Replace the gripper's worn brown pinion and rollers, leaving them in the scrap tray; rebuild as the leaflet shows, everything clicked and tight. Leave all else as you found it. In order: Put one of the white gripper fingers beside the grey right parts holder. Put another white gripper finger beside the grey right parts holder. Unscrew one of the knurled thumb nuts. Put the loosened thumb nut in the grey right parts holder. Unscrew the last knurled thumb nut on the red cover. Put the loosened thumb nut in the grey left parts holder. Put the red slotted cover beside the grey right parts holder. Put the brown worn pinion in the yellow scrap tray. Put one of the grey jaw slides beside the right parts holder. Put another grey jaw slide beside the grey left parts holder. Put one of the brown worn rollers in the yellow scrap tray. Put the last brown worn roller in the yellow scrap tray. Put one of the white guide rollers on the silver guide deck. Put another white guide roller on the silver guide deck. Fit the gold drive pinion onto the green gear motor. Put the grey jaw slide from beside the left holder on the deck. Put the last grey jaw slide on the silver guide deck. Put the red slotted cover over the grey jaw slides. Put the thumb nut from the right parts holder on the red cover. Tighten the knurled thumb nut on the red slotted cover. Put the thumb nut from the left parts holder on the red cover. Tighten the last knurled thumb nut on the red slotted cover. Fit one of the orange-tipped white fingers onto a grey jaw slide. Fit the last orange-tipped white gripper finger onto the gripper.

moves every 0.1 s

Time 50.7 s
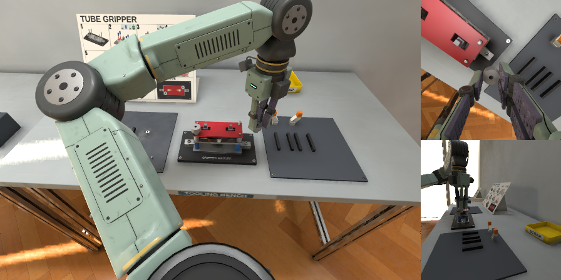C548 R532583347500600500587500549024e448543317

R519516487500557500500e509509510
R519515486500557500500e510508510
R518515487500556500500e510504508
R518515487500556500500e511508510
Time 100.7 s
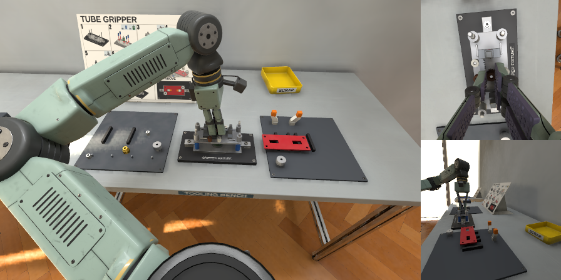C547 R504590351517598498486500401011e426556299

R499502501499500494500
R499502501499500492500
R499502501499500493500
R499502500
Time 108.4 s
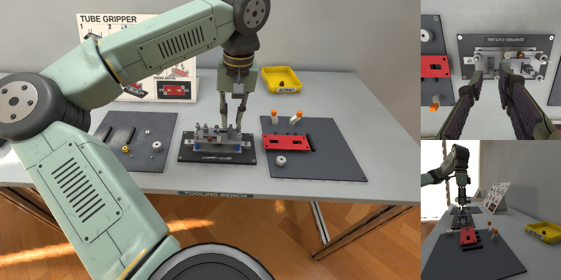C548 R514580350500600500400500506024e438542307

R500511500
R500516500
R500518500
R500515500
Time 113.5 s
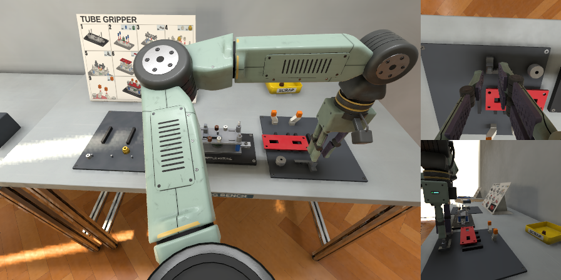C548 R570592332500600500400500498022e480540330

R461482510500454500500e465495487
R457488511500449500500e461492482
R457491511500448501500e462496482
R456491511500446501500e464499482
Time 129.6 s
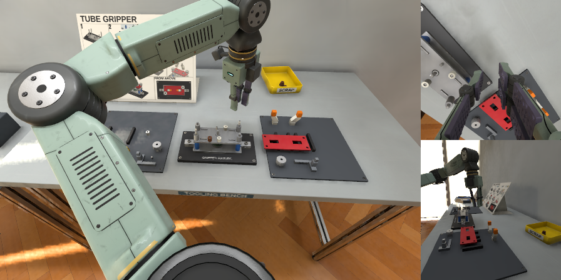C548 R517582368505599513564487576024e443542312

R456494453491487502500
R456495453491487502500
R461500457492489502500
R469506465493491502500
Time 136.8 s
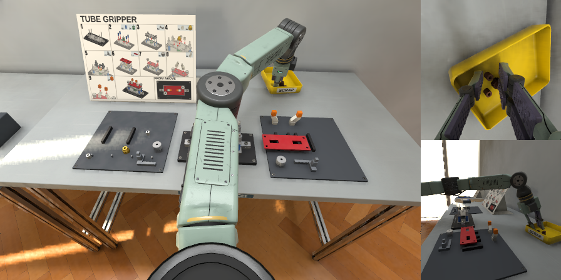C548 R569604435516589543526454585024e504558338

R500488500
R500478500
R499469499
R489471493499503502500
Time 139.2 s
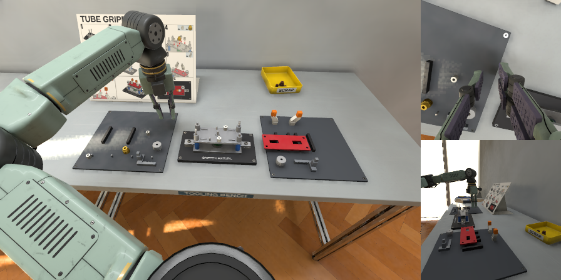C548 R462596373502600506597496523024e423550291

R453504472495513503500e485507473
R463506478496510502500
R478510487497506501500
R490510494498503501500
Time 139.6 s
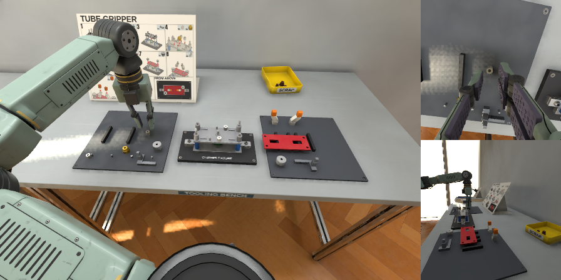C548 R449598365501600501599499511024e417553281

hold
R500501500
hold
hold
R500503500500501500493
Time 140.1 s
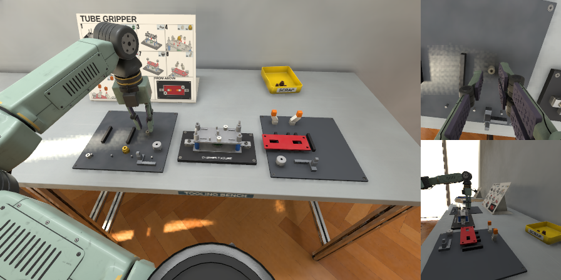C548 R448599365500600500600500510024e417554281

R500507500500502500500
R500511500500502500500
R501513501500502500500
R501512501
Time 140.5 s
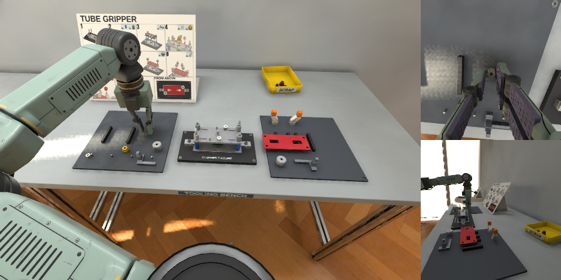C548 R448602365500600500600500507017e417556281

R500509500
R500504500
hold
R500500500
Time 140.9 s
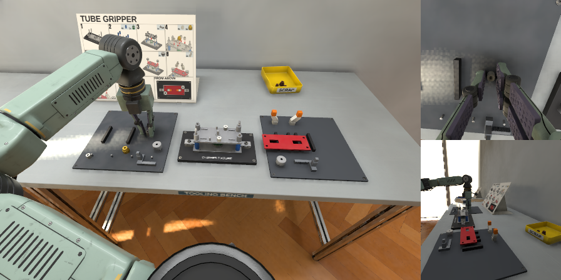C548 R448605365500600500600500507017e417557281

hold
R500500500500500500492
R500500500
hold
hold
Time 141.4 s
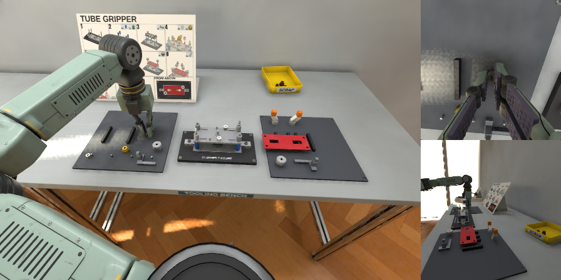C548 R448605365500600500600500507009e416557281

R500499500500500500497
R500494500
R502487500
R514480498
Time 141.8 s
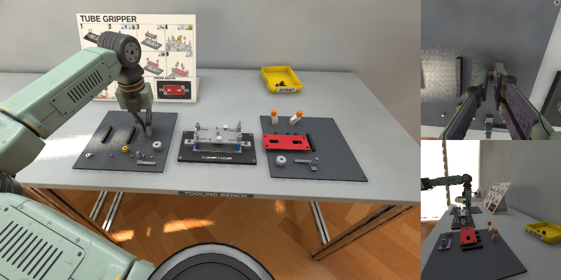C548 R448603365500600500600500507009e417556281

R528475496
R542473494
R550473493
R556472492499499500500
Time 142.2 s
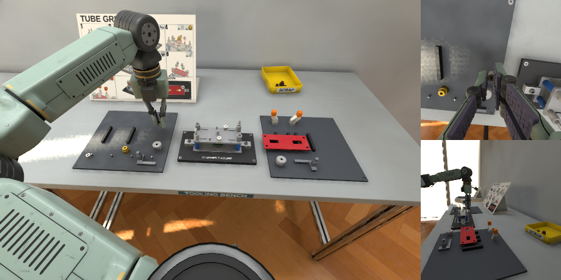C548 R464592363500600500600500507008e421548285

R556474492
R559479492
R559486491
R555497492
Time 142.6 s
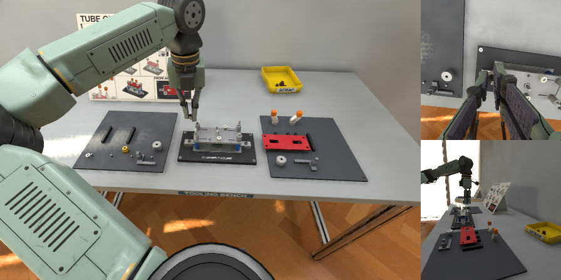C548 R485584360499600500600501508008e428540294

R551505493e517497523
R534512495
R518514497
R506509499
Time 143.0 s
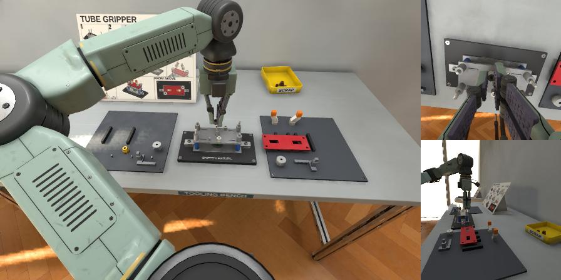C548 R503586357499600500600501508008e434540301

R501503500
hold
hold
R500501501
R500502501
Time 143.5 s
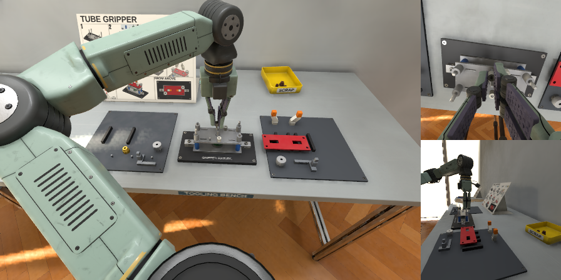C548 R504588357500600500600500508008e434540302

R500503500
R500504500
R500505500
R500505500
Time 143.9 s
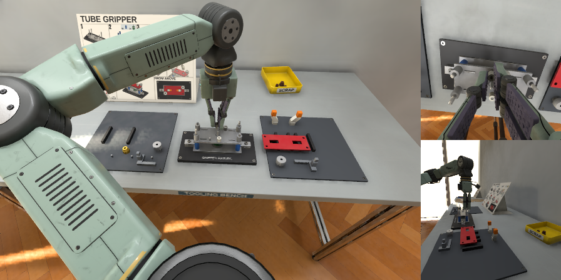C548 R504590357500600500600500508008e434541302

R500505500
R500505500
R500505500
R500504500500499500500
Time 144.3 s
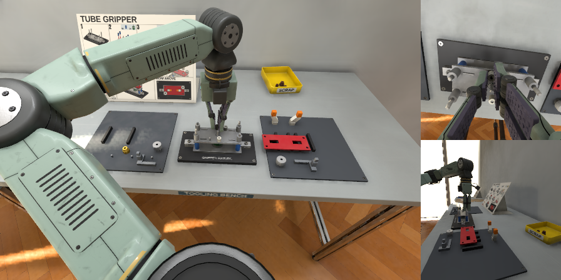C548 R504592357500600500600500508008e433542302

R500503500
hold
hold
R500502500500500500509
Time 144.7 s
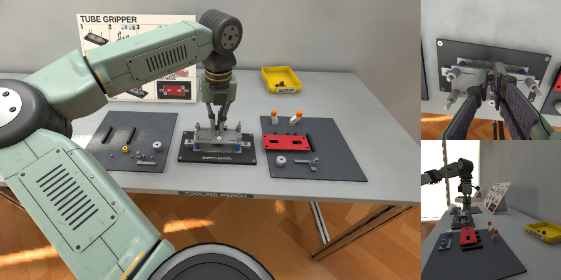C548 R504592357500600500600500508008e433542302

hold
hold
hold
R500494500
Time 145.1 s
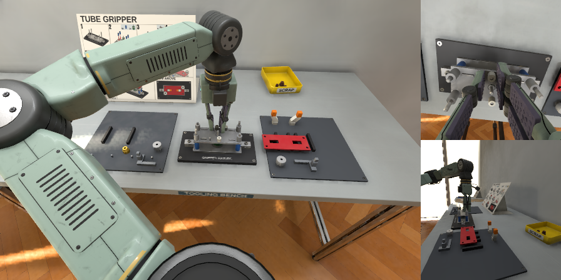C548 R504592357500600500600500508018e433542302

R500486500
R495475499500502500500
R485465498500505500500
R470466495500510500500
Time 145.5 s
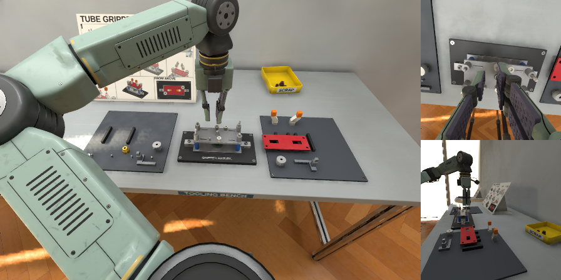C548 R500581356500600500600500504017e433539300

R454478492500515500500
R442493490500519500500
R437505490500520500500e473512461
R439513490500520500500e477510460
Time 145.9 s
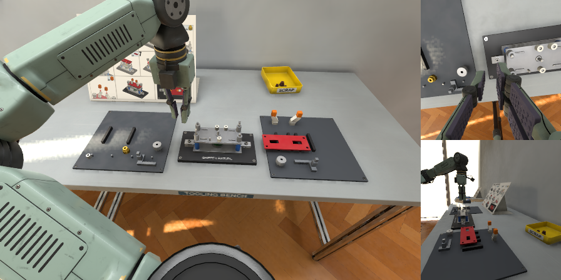C548 R479578353501600500598500481017e423542286

R440515489499519501500e481504458
R441516489499519501500e484508462
R439516490500520501500e487506462
R438517490500520500500e489506463
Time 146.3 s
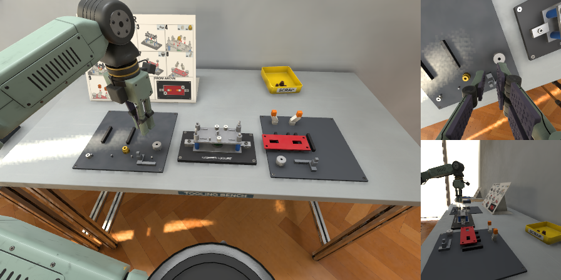C548 R451585348500600500587500451017e416545270

R438516490500520500500e490511468
R439516489500520500500e493507471
R438516489500520501500e496503474
R443514490500519501500
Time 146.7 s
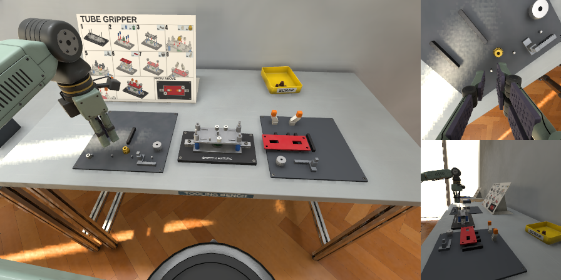C548 R425592344501600500570499428017e413548257

R445515491500518501500
R458515493500514501500
R474515496500509501500
R489512498
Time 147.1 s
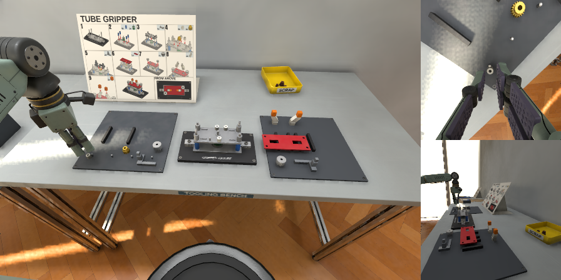C548 R410598341501600499556499417017e411554253

R497506500
hold
hold
R500500500500501500500
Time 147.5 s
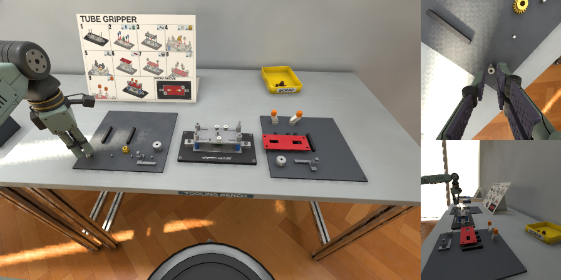C548 R410599341500600500556500417017e411554252

R500500500
R500504500
R501510500
R501515500
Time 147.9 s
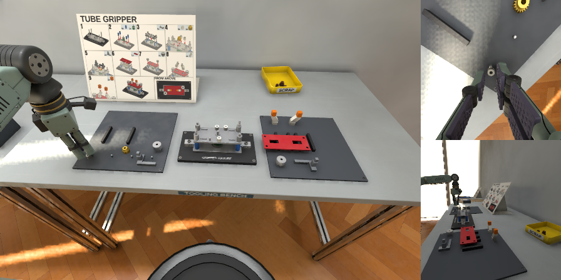C548 R410602341500600500555500417018e411555252

R500515500
R500511500
R500505500
hold
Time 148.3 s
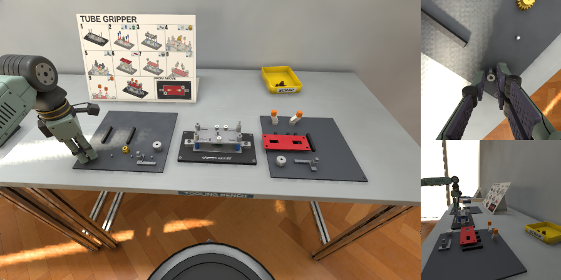C548 R410606341500600499556500417017e410558252

hold
R500500500501500500491
hold
hold
hold
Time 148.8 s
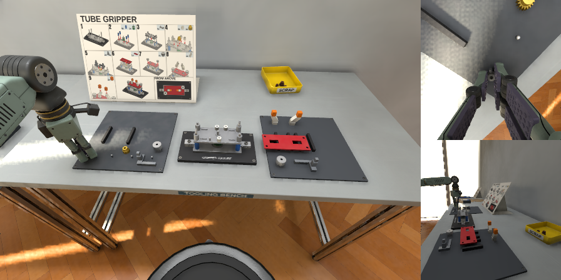C548 R410606341500600500556500417009e410558251

R500500500499500500497
hold
R500499500500500500500
R500494500
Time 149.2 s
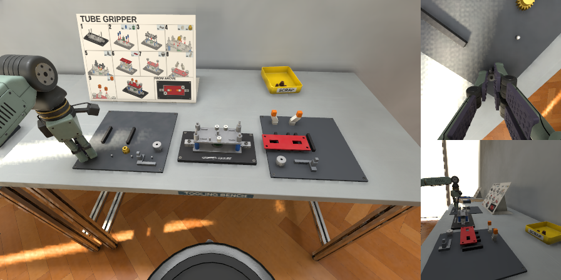C548 R410605341500600500556500417008e410558252

R503487501
R515482501500504500500
R529480502500508500500
R544481502500512500500
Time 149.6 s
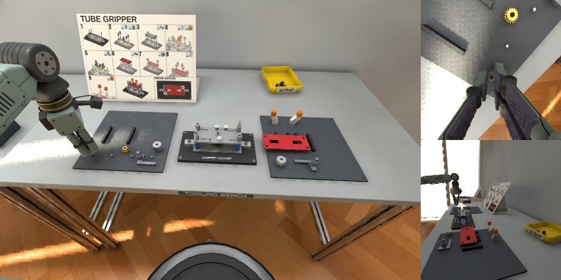C548 R416599341500600500551500414008e411554253

R554482503500514500500
R558483503500516500500
R560482503499517499500
R558483503499516499500
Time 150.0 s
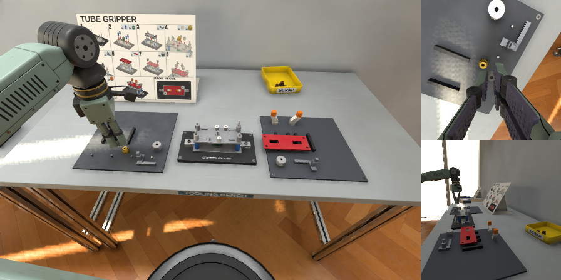C548 R439591342500600500531500405008e412549258

R560482504500516499500
R559483504500516500500
R560483503500516499500
R561483503500516499500
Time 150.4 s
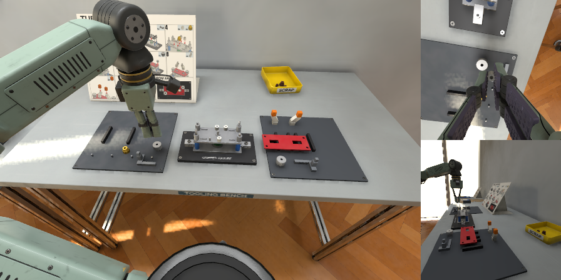C548 R465584344499600500508500400008e416544270

R560484504500516499500
R561486504500517499500
R559493503499516499500
R548508503500513499500
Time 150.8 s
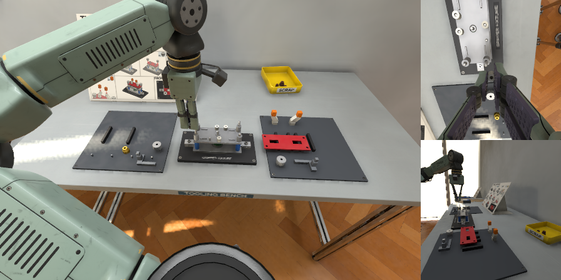C548 R490579345500600500484500401008e425539286

R535521502500509500500
R518524501500505500500
R506519501
R499511500
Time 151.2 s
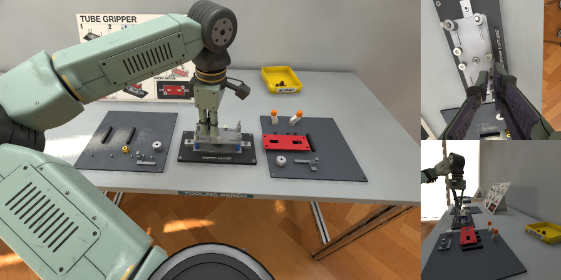C548 R499587346499600500475499403008e428541293

hold
R500500500
hold
hold
R500501501
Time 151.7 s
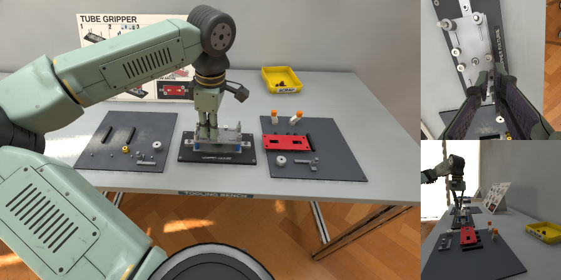C548 R499588345500600500475500403008e427542293

R500503501
R500504501
R500504500
R500504500
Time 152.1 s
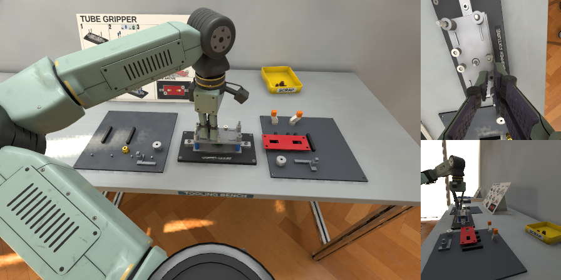C548 R499589346500600500476500403008e427542293

R500505500
R500505500
R500505500
R500504500
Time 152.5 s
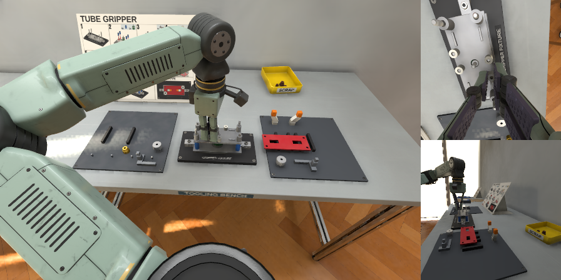C548 R499591346500600500476500403008e427543294

R500504500
hold
R500501500
hold
hold
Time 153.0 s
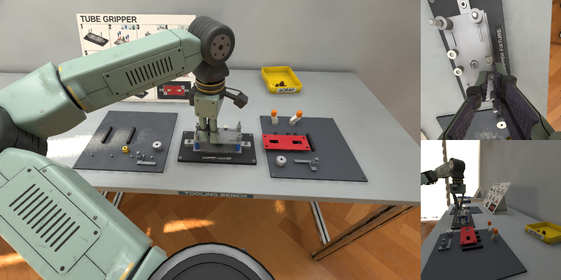C548 R499592346500600500476500403008e427544294

R500501500500500500509
hold
hold
hold
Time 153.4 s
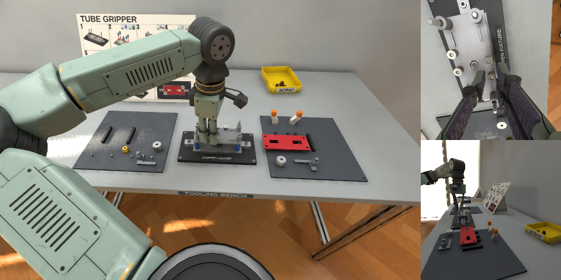C548 R499592346500600500476500403018e427544294

R500495500
R500487500
R497476500500499500500
R492464500
